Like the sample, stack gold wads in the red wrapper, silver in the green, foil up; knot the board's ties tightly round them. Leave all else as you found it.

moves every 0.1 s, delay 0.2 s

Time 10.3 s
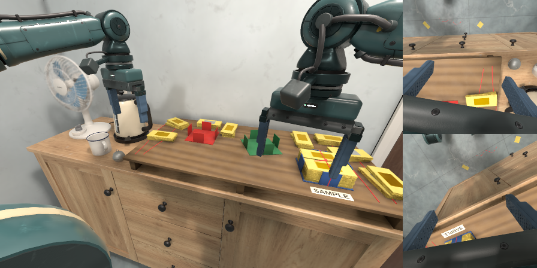C526 R544550314500600499416501555110e589507255 L451545363501600500417500555110e405508306 E533526

hold
R500498500 L500498500
R500491500e500491500 L500491500e500491500
R500483500e500482500 L500483500e500483500
R500477500e500478500 L500477500e500478500
R500474500e499477500 L500474500e501476500
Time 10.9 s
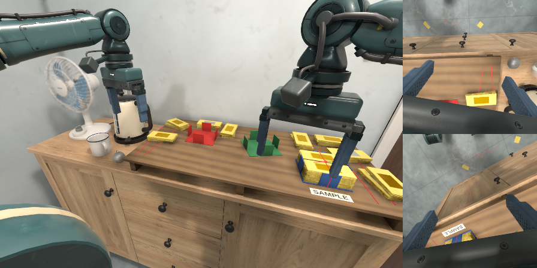C526 R544550314500600499416501555110e589508255 L451544363500600500417500555110e405509306 E533527

R500475500e499477500 L500475500e501476500
R500477499e500478500 L500477500e500478500
R500479500e500479500 L500479500e500479500
R500480500e500479500 L500480500e500479500
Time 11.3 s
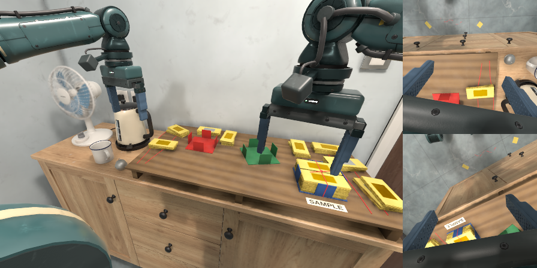C526 R544548314500600499416501555110e588508255 L451543363501600500417500555110e406508306 E533526

R500483500e501480500 L500483500e499481500
R500490500e502486500 L500490500e498487500
hold
hold
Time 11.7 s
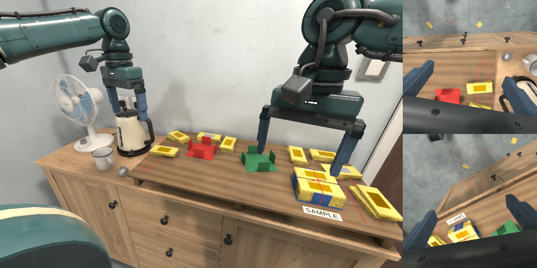C526 R544549314500600500416501555110e588508255 L451544363500600500417500555110e405508306 E533526

hold
hold
hold
R508502490500503500466
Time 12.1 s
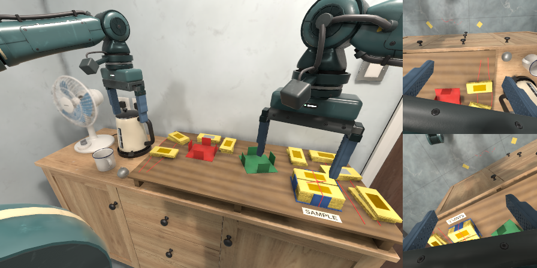C526 R544550314500600499416501555110e589507255 L451545363501600500417500555110e405508306 E533526

R517505478500507500500
R525507467500510500500
R529509460500513500500
R532510457500514500500e536501459
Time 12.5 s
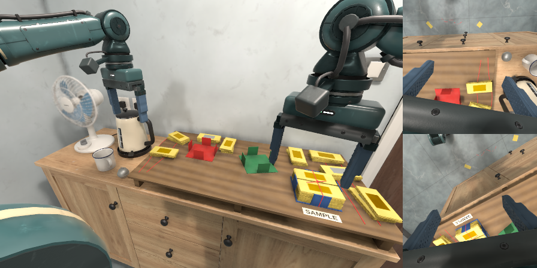C526 R549551308500600500420500560095e594507252 L451545363501600500417500555110e405508306 E533526

R532510457500513500500e533502457
R532510457499513500500e530505456
R532510458499514500500e527509455
R532510458499514500500e524511452
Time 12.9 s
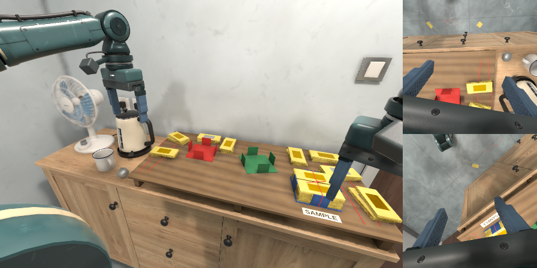C526 R561555291500600500432500574076e609508234 L451545363501600500417500555110e405508306 E533526

R532510458500513500500e521514450
R533510458500513500500e518517448
R533510458499513500500
R532510458499513500500
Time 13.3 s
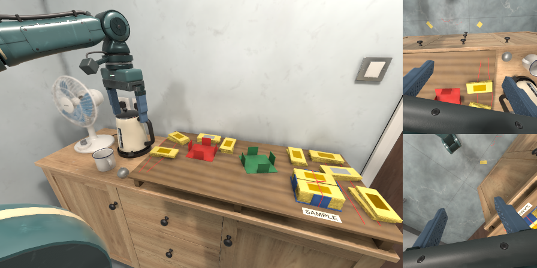C526 R576560271500600500451500587076e620513213 L451545363501600500417500555110e405508306 E533526

R532510458500514500500
R532510457500514500500
R532510458499513499500
R532510458499513499500
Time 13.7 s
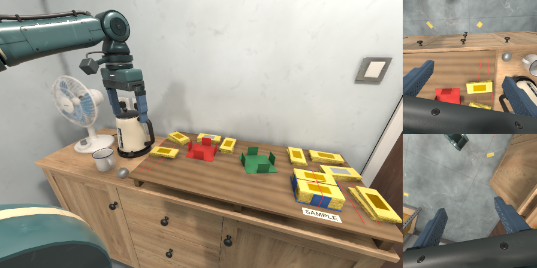C526 R590565252500600501470499595076e625524190 L451545363501600500417500555110e405508306 E533526

R532510458499513500500
R533510457499514500500
R532510459500513500500
R527508466500511499500
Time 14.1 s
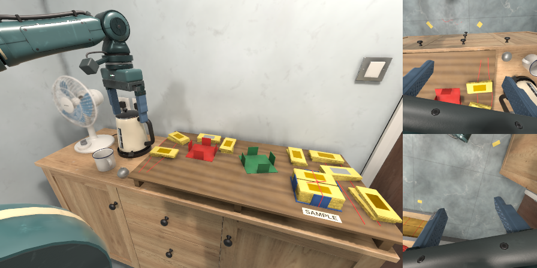C526 R602569236500600501487499599076e622540167 L451545363501600500417500555110e405508306 E533526

R521505473499508499500e483512476 Le500500500
R513502485499505499500e490502487
R505501495e496498494
R501500500e500500501
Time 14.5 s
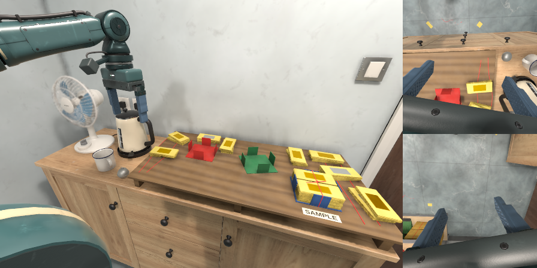C526 R614573220500600500505500600076e613551153 L451545363501600500417500555110e405508306 E533526

Re501501502
hold
hold
hold
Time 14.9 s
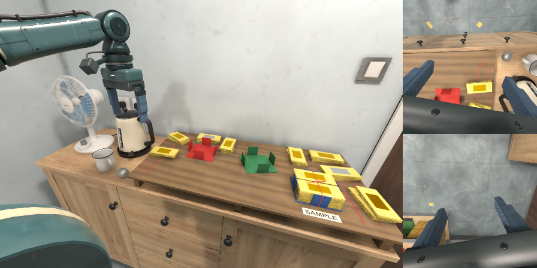C526 R615573219500600500505500600076e612551152 L451545363500600500417500555110e405508306 E533526

hold
L500501502501500499500
L501503505503499497500
L502505507505499496500
L502507509506499495500
L504508512508499493500
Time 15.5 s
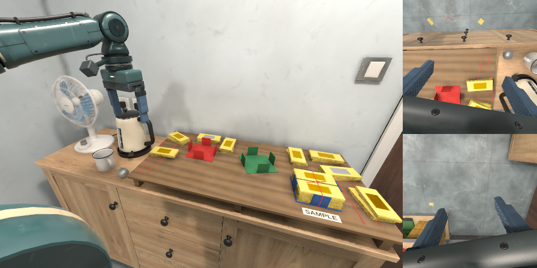C526 R615573219501600500505500600076e612551152 L451546365503600503416501554110e404509306 E533526

L506508515510499491500e488515497
L509507516511499489500e488517497
L512507517512500487500e488521499
L516506519513500486500e488525500
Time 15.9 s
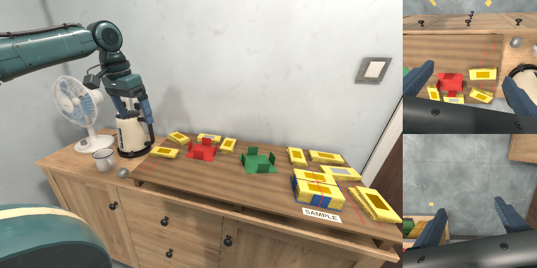C526 R615573219501600500505500600076e612551152 L453549370515598516416504553110e400514305 E533526

L521503520515500484500e489529502
L527499519517501482500e490534503
L533493518518502480500e492534503
L538487516519504478500e495536505
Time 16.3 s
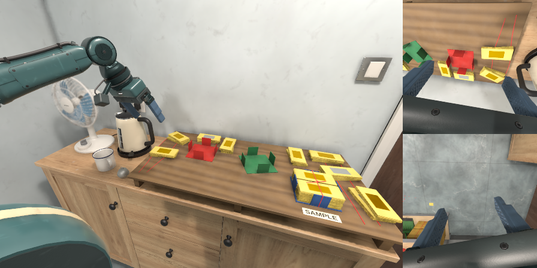C526 R615573219501600500505500600076e612551152 L461551379536586536417512555110e395525305 E533526

L542481512520505477500e499540509
L545478509521506478500e503539510
L545479507522507481500e506534512
L542487507524508485500e508529511
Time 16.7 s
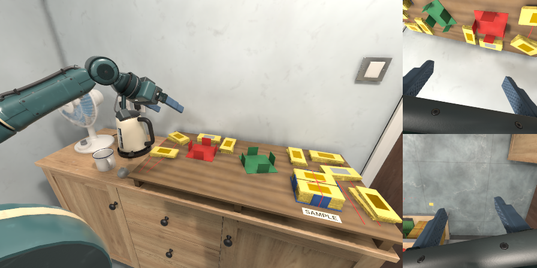C526 R615573219501600500505500600076e612551152 L475546384560561552425520563110e393541307 E533526

L540495506526508490500e510525511
L537501504527507495500e510519510
L534501501530508499500e511514510
L532499497534508502500e510511509
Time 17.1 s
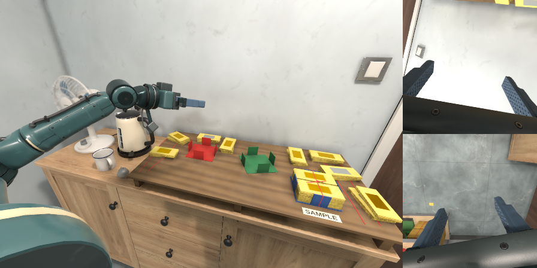C526 R615573219501600500505500600076e612551152 L496539387577521559438507578110e396554312 E533526

L532496492539508503500e511508510
L534493483542510504500e511507510
L537491472543512504500
L540486458545515503500
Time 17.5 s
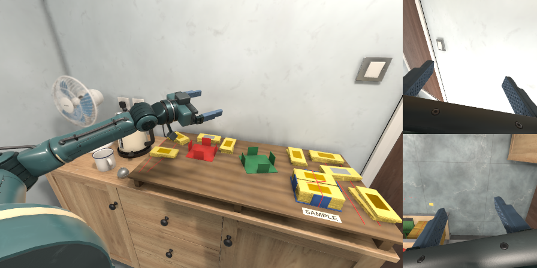C526 R615573219501600500505500600076e612551152 L510538385584493553448462577110e401559317 E533526

L541480445545517500500e518502515
L539477433545520498500e521503516
L536481425545522498500e524501517
L531488419546524498500e526496518
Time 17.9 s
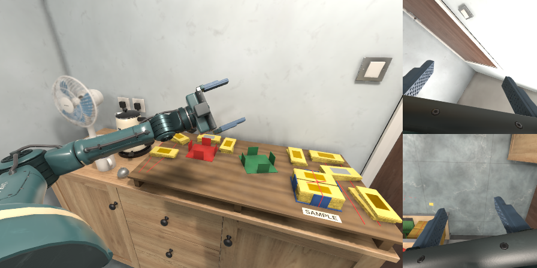C526 R615573219501600500505500600076e612551152 L528531365593469519463418544110e408561323 E533526

L525500417546525499500e525492517
L518513421545524500500e526488516
L512524427544525502500
L505533436543525504500
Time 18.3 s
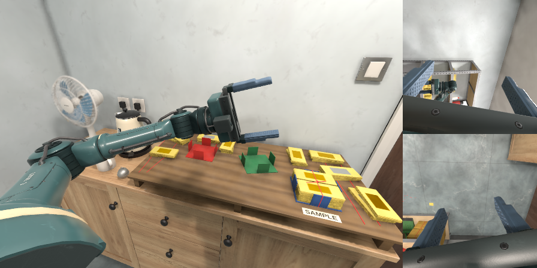C526 R615573219501600500505500600076e612551152 L540529329589473463468406492110e419560330 E533526

L499541448542524505500
L494546460541524506500e524478510
L491548473539522507500e522476508
L488547486538520508500e521478506
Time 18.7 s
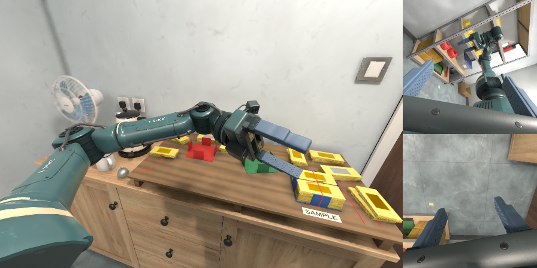C526 R615572219501600500505500600076e612551152 L542544303568514428461424448110e430553336 E533526

L486544498536519510500e518476504
L484541508535517511500e518477503
L485535516533515511500e516477501
L485527521530514510500
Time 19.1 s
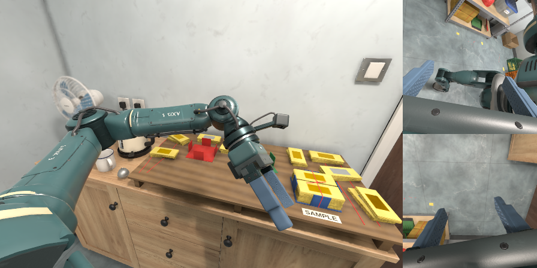C526 R615573219501600500505500600076e612552152 L537563298545557431450451428110e439544339 E533526

L485521525528512510500
L487514527525509510500
L488510526523507510500e511480497
L489505525520507508500
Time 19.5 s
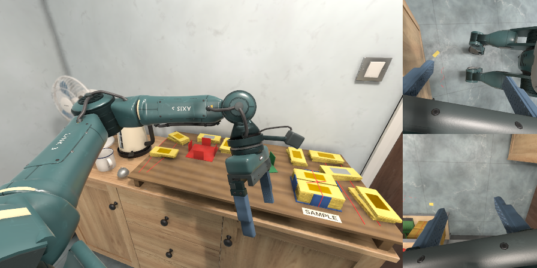C526 R615573219501600500505500600076e612551152 L530576308519591463439481423110e445535339 E533526

L491502522517506507500
L493500519514504506500
L494499516511502505500
L495499511508502504500
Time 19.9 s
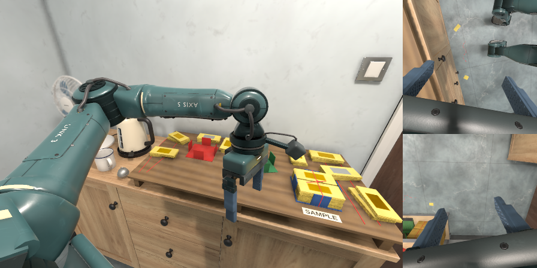C526 R615573219501600500505500600076e612551152 L526578317506599486434494425110e449528338 E533526

L497499507505501503500
L499499503503500501500
L500500501501500500500
hold
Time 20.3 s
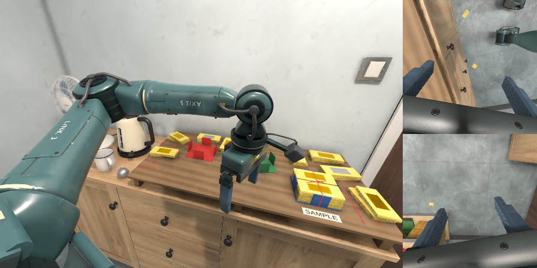C526 R615573219501600500505500600076e612551152 L524578323500600500432500427110e450525337 E533526

hold
hold
B504501496
B514503486
B528505473
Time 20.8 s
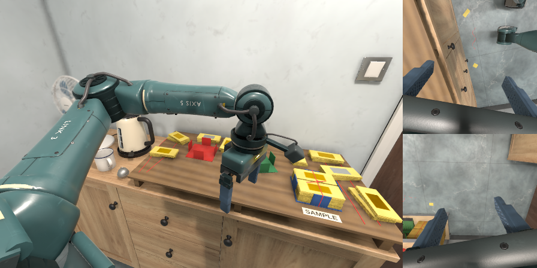C526 R615573219501600500505500600076e612551152 L524578323500600500432500427110e450525337 E533526

B541507461
B552508452
B558509446
B560509444
